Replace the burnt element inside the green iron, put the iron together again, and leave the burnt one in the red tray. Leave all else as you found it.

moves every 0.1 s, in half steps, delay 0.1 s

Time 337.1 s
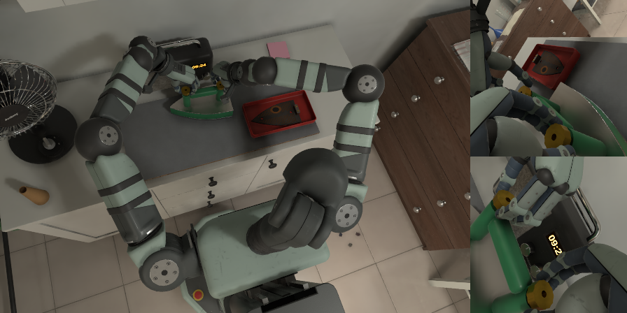C570 R510719383501600501436500577030t511517604i520560606m505560605r491536547e589651345 L482719377500600500400500494019t515477604i520445606m505446605r492464547e446657309

R500498496t501500500r500498506
Rr500499505
Rr500500504
Rm501501500
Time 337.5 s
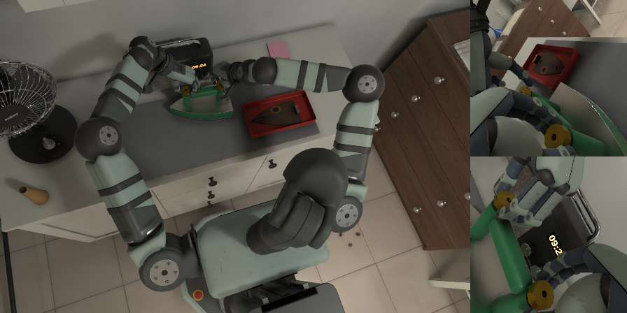C570 R510719383501600501436500577031t512517604i520561606m505560605r491534553e589651345 L482719377500600500400500494019t514477604i520445606m505446605r492464547e446657309

hold
Rr500500501
Rt501497500i500504500m500504500 Lt497490497i499505498m500504498
Rt501494500i500507500m500506500 Lt501500500i500501500m500501500
L500498496t500501500i500499500m500499500
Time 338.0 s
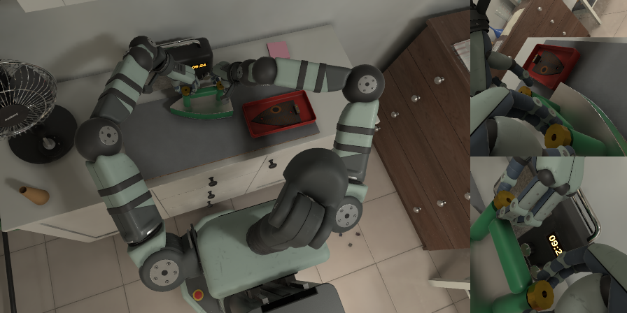C570 R510719383501600501436500577034t513516604i520563606m506563605r491534555e589651345 L482719377500600500400500494020t514477604i520445605m505445605r492464547e446657309

Rt500496500
Lt499500500i500499500m500499500
Lt499500500i500498500m500499500
R501490497 L499490498t499504500i500495500m500495500
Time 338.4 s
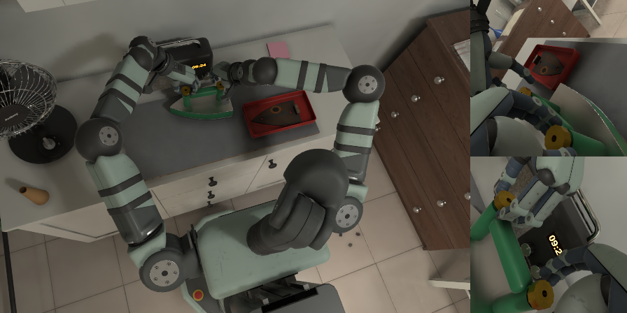C570 R510719383501600501436500577044t513511604i520568606m506567605r491534555e589651345 L483719377500600500400500494024t514480605i520443606m505443606r492464547e446657309

R503474497 L499476496t499508499i500492499m500491499r500501504
R504458494 L498460494t499510499i500490499m500488499r500502505
R507448491 L498450488t499507500i500493500m500493500r500502506
R516446479 L497446475r500501505
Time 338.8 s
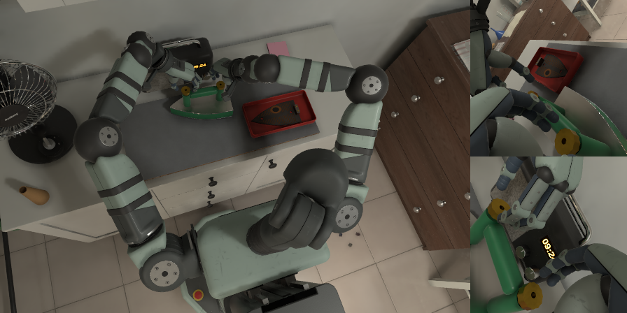C570 R511712382501600501436500577044t513511604i520568606m506567605r491534555e590648343 L482712376500600500400500494043t513488604i520433605m505432605r492466551e447654307

R526448462e532482482 L498448456r500500504
R536454448 L499454441e470472460
R540460442 L500460432e463478454
R535470446 L500468438t500499500e469482458
